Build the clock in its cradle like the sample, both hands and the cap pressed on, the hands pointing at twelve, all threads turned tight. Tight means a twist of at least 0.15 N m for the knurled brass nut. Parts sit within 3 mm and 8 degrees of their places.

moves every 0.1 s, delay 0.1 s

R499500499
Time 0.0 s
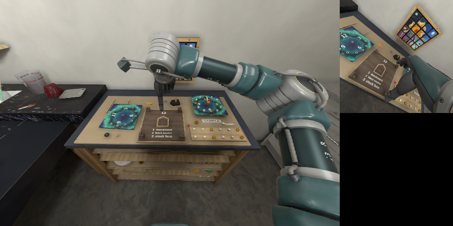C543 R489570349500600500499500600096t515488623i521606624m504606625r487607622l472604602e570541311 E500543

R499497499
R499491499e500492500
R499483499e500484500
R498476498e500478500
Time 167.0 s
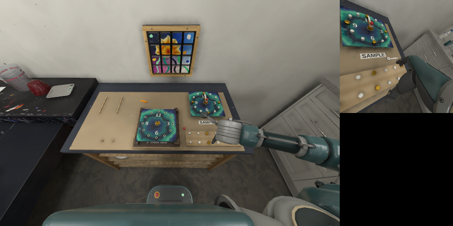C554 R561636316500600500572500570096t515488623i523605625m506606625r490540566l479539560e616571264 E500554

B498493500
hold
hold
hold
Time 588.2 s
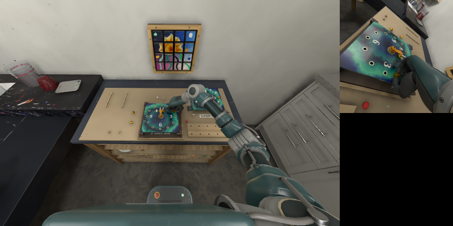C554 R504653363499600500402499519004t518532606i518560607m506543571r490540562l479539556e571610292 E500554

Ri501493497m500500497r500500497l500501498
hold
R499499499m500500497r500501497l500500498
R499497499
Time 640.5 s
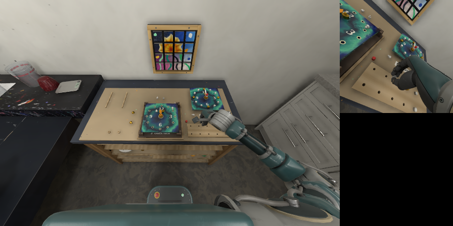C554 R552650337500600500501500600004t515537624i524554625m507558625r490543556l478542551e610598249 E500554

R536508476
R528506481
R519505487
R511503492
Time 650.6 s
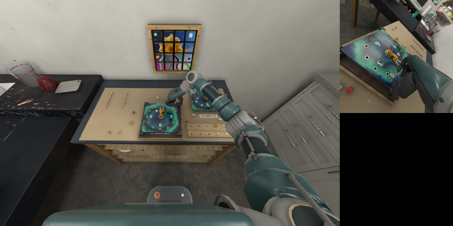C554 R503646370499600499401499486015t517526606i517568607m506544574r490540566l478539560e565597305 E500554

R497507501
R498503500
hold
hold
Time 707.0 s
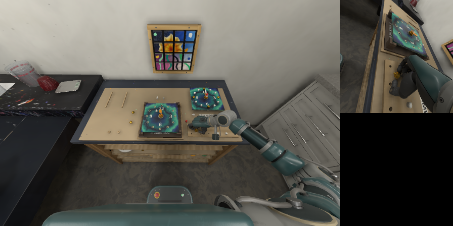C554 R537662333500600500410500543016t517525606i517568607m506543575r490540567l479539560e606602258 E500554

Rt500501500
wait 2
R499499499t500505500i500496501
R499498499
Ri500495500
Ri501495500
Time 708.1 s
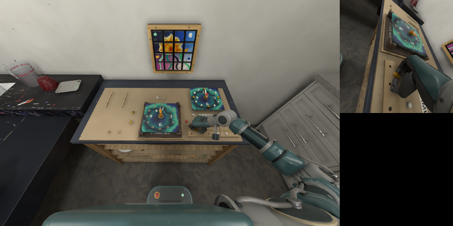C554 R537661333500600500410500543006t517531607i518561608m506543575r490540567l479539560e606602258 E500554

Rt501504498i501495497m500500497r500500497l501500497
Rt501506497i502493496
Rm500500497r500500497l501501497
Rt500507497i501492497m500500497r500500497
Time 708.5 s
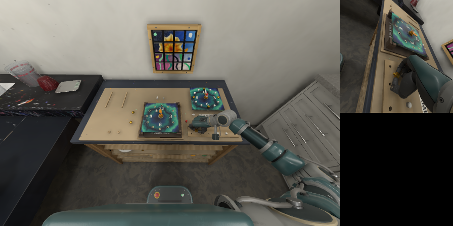C554 R537661333500600500410500543004t518532606i519560607m506543571r490540563l479540557e606602258 E500554

Rm500500497r500500497l500500498
Rm500500497r500500497l500500498
Rm500500497r500500497l500500498
R499498499
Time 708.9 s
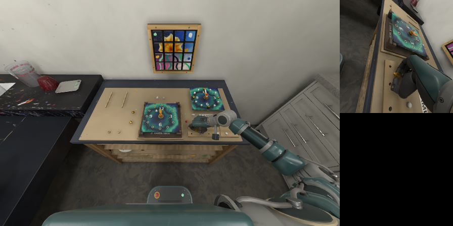C554 R537661333500600500410500543004t518533606i518560608m506543567r490540560l479540554e606602258 E500554

R499496499m500500497r500501497l500501498
R499493499
R499491499
R499489499m500501498r500501499l500501499
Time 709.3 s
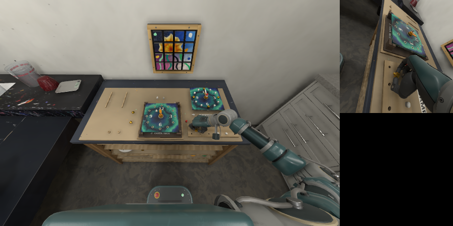C554 R537660333500600500410500543004t518533606i518560608m506544565r490541557l478541552e606601258 E500554

R499486499
R499482499
R499480499r499502499
R499482499
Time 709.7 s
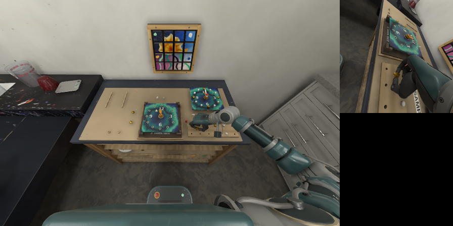C554 R537653333500600500410500543004t518533606i518560608m506545563r490541556l478542551e607599258 E500554

R499486499
R499491499
hold
hold
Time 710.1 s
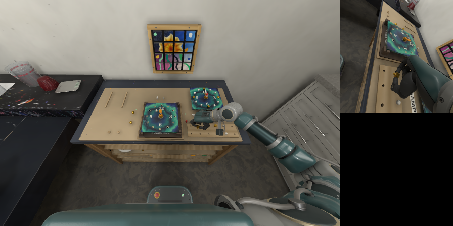C554 R538649333500600500410500543004t518533606i518560608m506545563r490543556l478542551e608597259 E500554

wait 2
R498498500503500498500
R498496501508501496500
R498495501512502494500
R499494501514503492500
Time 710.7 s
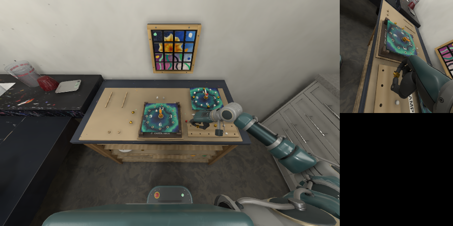C554 R537648333504600507410501544004t518533606i518560608m506545563r490543556l478542551e609596257 E500554

R498493502515503491500
R497493503516503491500
R497493503517503491500
R498493503518503491500
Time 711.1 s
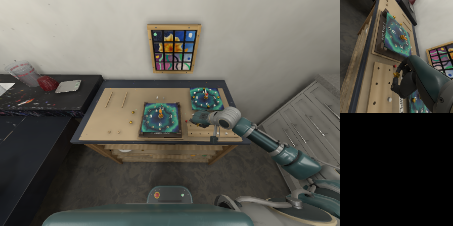C554 R538645336515596525412502547004t518533606i518560608m506545563r490543556l478542551e610597255 E500554

R498493503518502491500
R498494502517502490500
R498496501517502490500
R498498499518502490500
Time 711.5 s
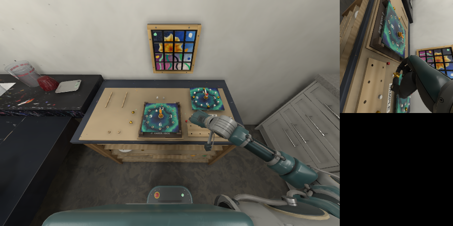C554 R538642338528584546414501551004t518533606i518560608m506545563r490543556l478542551e608601251 E500554

R498501495518500490500
R498504491517499490500
R499506490517499490500
R499506491517499490500
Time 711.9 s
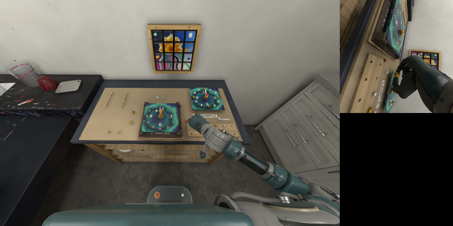C554 R538642337540563566414500551004t518533606i518560608m506545563r490543556l478542551e604609240 E500554

R499506491518499490500
R499506491518499489500
R498506491518499489500
R499505492517498490500t500505498i502491495
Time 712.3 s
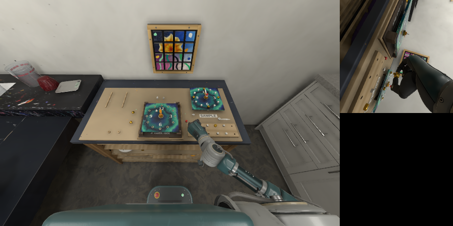C554 R538644334545543578414499550004t518533606i518560608m506545563r490543556l478542551e599614231 E500554

R499506492517498490500e481511469
R500506492517499490500e480510472
R499506492516499490500
R499506493515499491500
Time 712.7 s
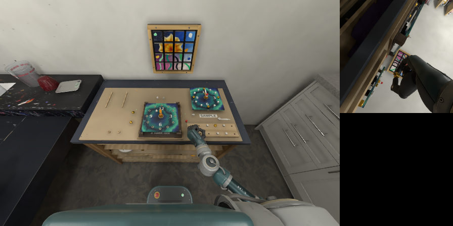C554 R538646331548516586412499548005t517532606i519560608m506545563r490543556l478542551e591619219 E500554

R499509495512499492500
R499513497509499495500
R499514499
R499512499502500499500
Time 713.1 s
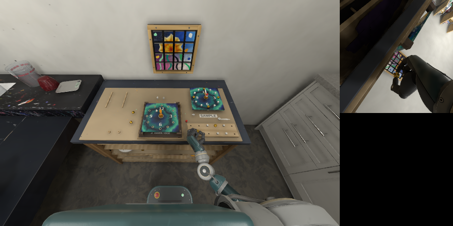C554 R538649329547497588412500547005t517532606i519560608m506545563r490543556l478542551e588621216 E500554

R499507500
hold
hold
hold
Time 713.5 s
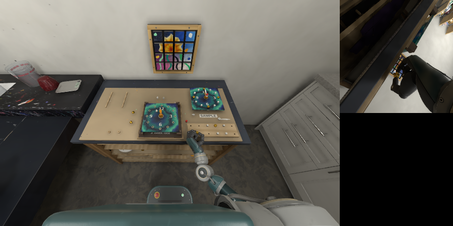C554 R538652329547495588412500547005t517532606i519560608m506545563r490543556l478542551e587622217 E500554

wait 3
R499501499
R499504499
R500505500
R500505500
R500504500
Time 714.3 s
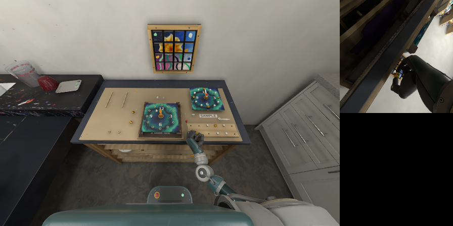C554 R538654329547495588412500547005t517532606i519560608m506545563r490543556l478542551e587622218 E500554

R499503500
R499502500
R499503499
R499503499
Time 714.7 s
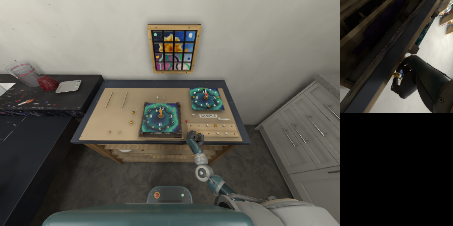C554 R538655329547495588412500547005t517532606i519560608m506545563r490543556l478542551e587622218 E500554

R499502500
R499501500
R499501500
R499502499
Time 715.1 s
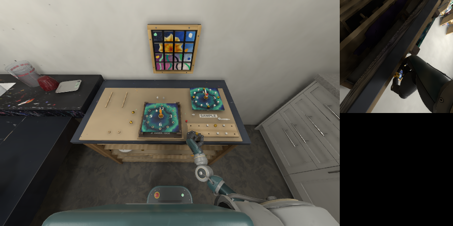C554 R538656329547495588412500547005t517532606i519560608m506545563r490543556l478542551e587623219 E500554

R499500500
R499499499
Rt502506497i501492496
hold
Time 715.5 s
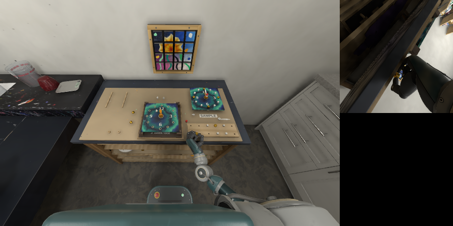C554 R538656329547495588412500547005t517532607i519560608m506545563r490543556l478542551e587622218 E500554

hold
R499500500
Rt500505498i501494497
Rt500502499i500497499
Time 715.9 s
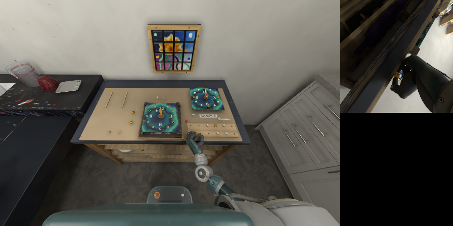C554 R538656329547495588412500547005t518532607i518560608m506545563r490543556l478542551e587622218 E500554

Rt500499500i500501500
hold
Rt500498500i500501499
Rt500497500i500502499
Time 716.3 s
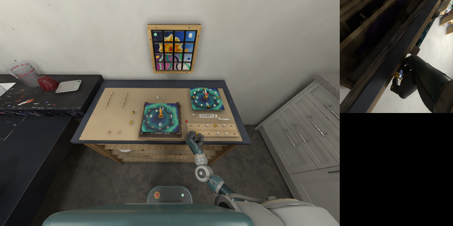C554 R538656329547495588412500547007t518531607i518562608m506545563r490543556l478542551e587622218 E500554

Rt500495500i499506499m500500501r500500501l500500501
Rt499492501i499509500m500499505r500498504l501498503
Rt499495500i499507500m500500506r500499503l501497504
Rm500500506r500498506l500499504
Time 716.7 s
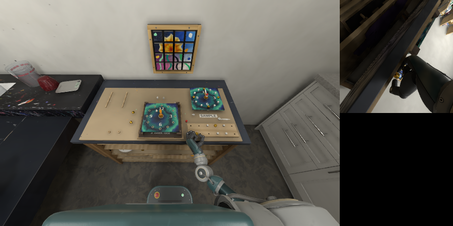C554 R538656329547495588412500547015t518525607i517567607m506544565r490542558l478541553e587622218 E500554

Rt500500499m500500506r500500504l500500503
Rr500500504l500500503
Rm500500503r500500502
Rr500500502
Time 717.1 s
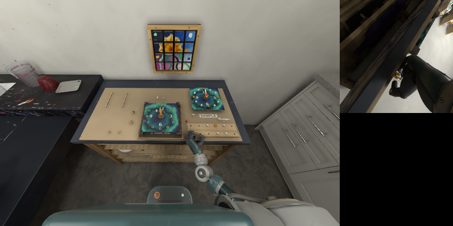C554 R538656329547495588412500547019t517523606i517571607m506544573r490541564l478540558e587623218 E500554

Rr500500502l501500501
hold
Rr500499501l501500501
R499499500
R499498500
R499495499
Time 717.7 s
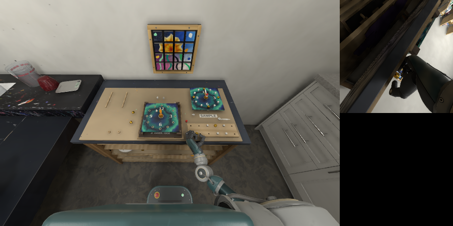C554 R538656329547495588412500547019t517523606i517571607m506544574r490540566l479539559e587623218 E500554

R499493499
R499490500
R499487500
R499485500
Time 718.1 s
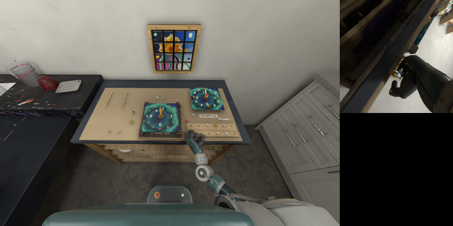C554 R538653329547495588412500547019t517523606i517571607m506544574r490540566l479539559e587622218 E500554

R499485499
R499488499
R499491500
R499495500
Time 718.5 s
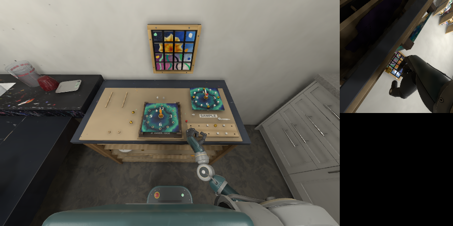C554 R538648329547495588412500547019t517523606i517571607m506544574r490540566l479539559e588621216 E500554

R499498500
hold
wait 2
R498498500497501502500
R498495501493503505500
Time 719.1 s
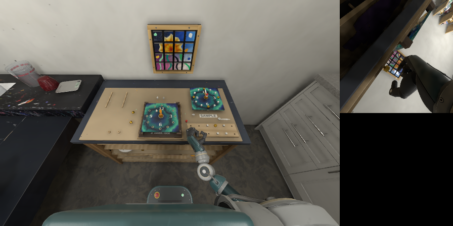C554 R538647329547495588412500547019t517523606i517571607m506544574r490540566l479539559e588621216 E500554

R498493503491505507500
R498492504489506508500
R499491505488506510500
R499491505487506511500
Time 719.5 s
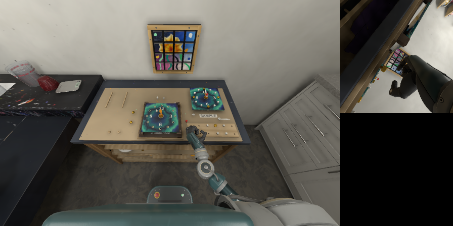C554 R538645330553512584415498553019t517523606i517571607m506544574r490540566l479539559e584623214 E500554

R499492505486507511500
R498492504486507511500
R498492504486507511500
R498492505486507511500
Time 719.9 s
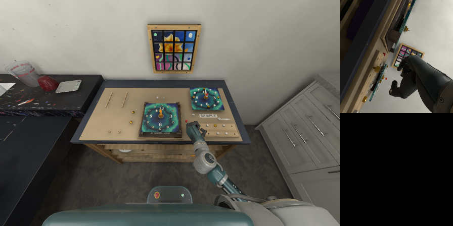C554 R538642332557536574421496562019t517523606i517571607m506544574r490540566l479539559e585625222 E500554

R499492505486507511500
R499492505486507511500
R499492505486507511500
R499492504486507511500
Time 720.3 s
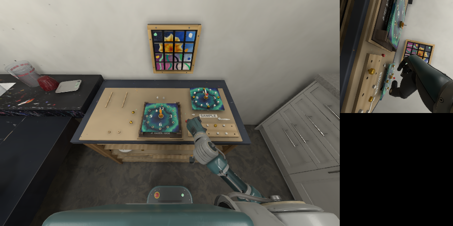C554 R538640334556558559428498570019t517523606i517571607m506544574r490540566l479539559e584627232 E500554

R499494502487507512500
R499496499489508513500
R500498497491509514500
R499499495492509514500
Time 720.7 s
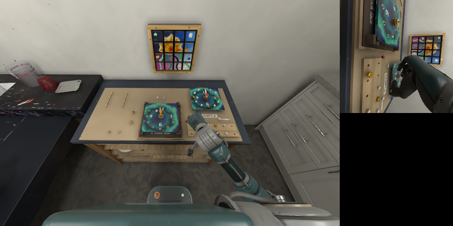C554 R538639334550575544435499576019t517523606i517571607m506544574r490540566l479539559e581628238 E500554

R499500495493509514500
R499500495493510514500
R500500495492510514500
R500500495492509514500
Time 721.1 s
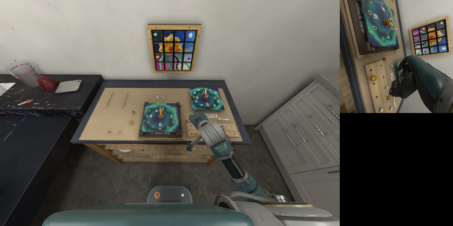C554 R537639332538588529447496584019t517523606i517571607m506544574r490540566l479539559e577630238 E500554

R501500495492509514500
R500501494492509514500
R500501494492509514500
R500501494493509513500
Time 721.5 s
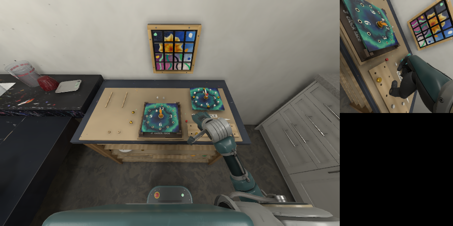C554 R537640329522596514459496591019t517523606i517571607m506544574r490540566l479539559e574632239 E500554

R501500495494508512500
R500500496495507510500
R500500497496505508500
R499500497496504506500
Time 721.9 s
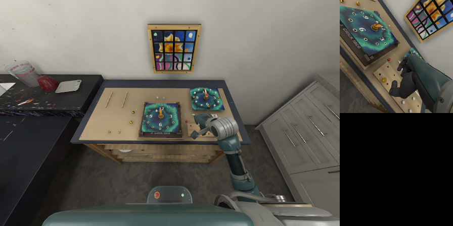C554 R537640327504600502471499596019t517523606i517571607m506544574r490540566l479539559e570634238 E500554

R500500498
hold
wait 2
Rt500500501i500501502m500500501
Rt501495509i500508511m499501512
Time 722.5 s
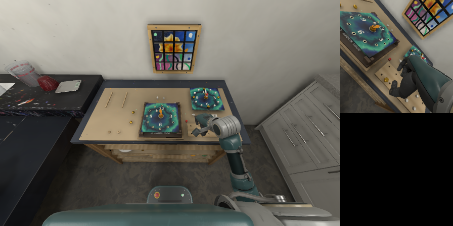C554 R537641326501600499474501596019t517523607i517571608m506544574r490540566l479539559e569634238 E500554

Rt502483516i501521517m498514535
Rt499472515i505528513m499537546
Rt500472507i505521505m501557535
Rt498482501i505509501m502545515
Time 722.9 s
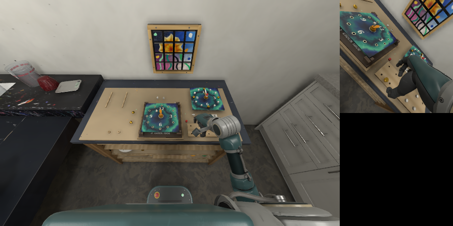C554 R537641326501600500474501596080t517495624i520602625m505580624r490540566l479539559e569634238 E500554

Rt498492498i503504499m501527501
hold
hold
Rt499500500m500501500
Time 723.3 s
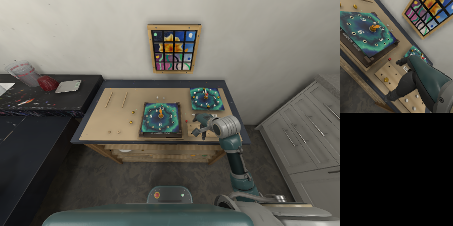C554 R537641326501600500474501596096t516487623i523603625m506606625r490540566l479539559e569634238 E500554

Rt499504502i501500500m500498501
R499501499500501500500t500513502i501495500m500492500
R499503499500503500500t500516501i500490500m500488500
R498504499500504500500t500512500m500489500
R498505499500504500500t500506500i500496498m500488500
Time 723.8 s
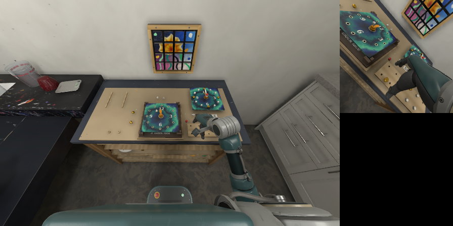C554 R537641326501600499475501597085t515497624i524596627m506599625r490540566l479539559e569634238 E500554

R499505499500504500500i500494499m500488500
R499506499500504500500t500502498i500489500m500488500
R499506499501505500500t500508500i500488500m500488500
R499507499501505500500t500511500i500488500m500488500
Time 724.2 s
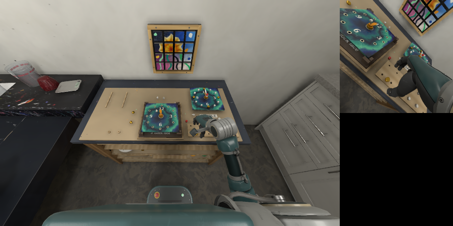C554 R537644326500600499482501598062t515506624i523583626m506581625r490540566l479539559e566635235 E500554

R499506499500506500500t500511500i500488500m500495500
R499506499500506500500t500510500i500495500m500495500
R499506499500505500500t500502500m500499500
R499506499500504500500t500503499i500497499m500495499r500500499
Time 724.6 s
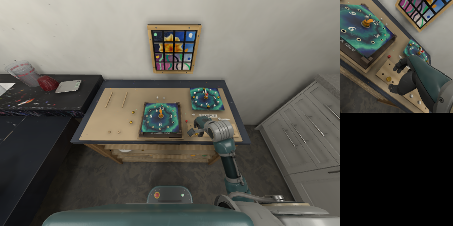C554 R537647326500600500490500599038t515519625i524572626m506572625r490540566l479539559e563636233 E500554

R499506500500504500500t500502500i500497500m500498500r500501500
R499505500500504500500t500505500i500498500
R499505499500504500500t500501500
R499504499500504500500t500507499i500497499m500497499r500500499l500500499
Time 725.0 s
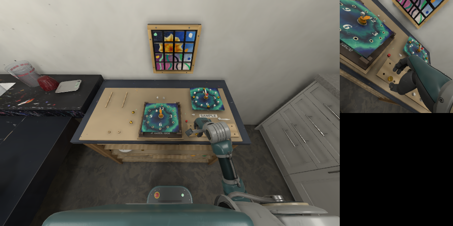C554 R537649326500600499496501600033t515522624i523570625m506570625r490541566l479539559e561637232 E500554

R499503499t499500500i501500500m501500500r500499500l500499500
R499503499501502499500t500501500i500501500
R499502499501502499500l500500501
R499501499500501500500
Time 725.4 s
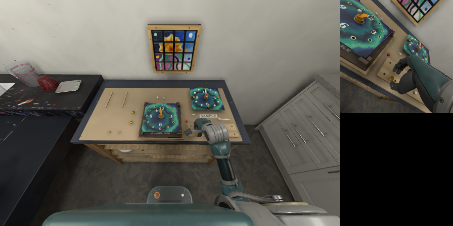C554 R537651326500600500500500600030t515524624i524569625m507569625r490540566l479539559e560637231 E500554

hold
hold
hold
hold
hold
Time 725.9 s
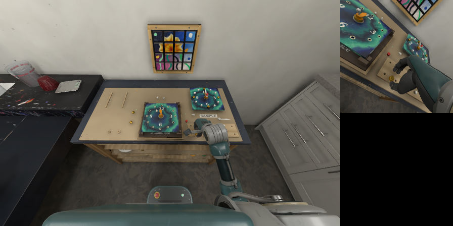C554 R537651326500600500500500600031t515524624i524570625m507570625r490540566l479539560e560637231 E500554

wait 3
R499499499e523493504
Re544486509
Re553480513
Re550477515
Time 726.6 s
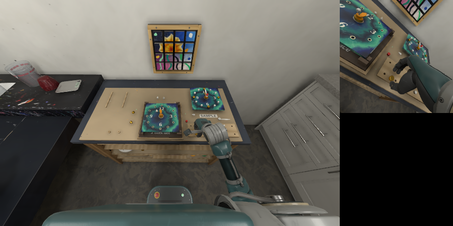C554 R537651326501600500500500600031t515524624i524570625m507570625r490540566l479539560e573632234 E500554

R498499499e547473517
Re544471519
R498500499e541469520
Re537468521
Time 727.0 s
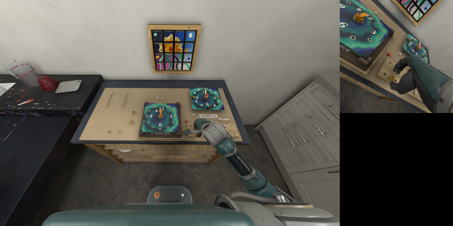C554 R536651326501600500500500600031t515524624i524570625m507570625r490540566l479539560e591621242 E500554

Re532467521
Re528467521
Re525468521
R499500498499500501500e521469521
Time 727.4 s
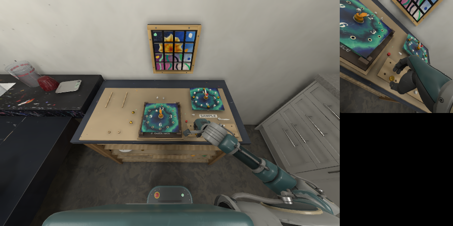C554 R536651326501600500500500600031t515524624i524570625m507570625r490540566l479539560e600612249 E500554

Re518469520
Re515470519
Re512472518
Re510473518
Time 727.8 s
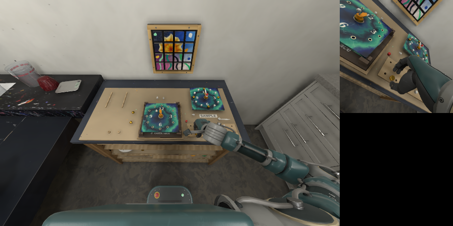C554 R536651326500600500500500600031t515524624i524570625m507570625r490540566l479539560e607599257 E500554

Re508474517
Re506478514
hold
hold
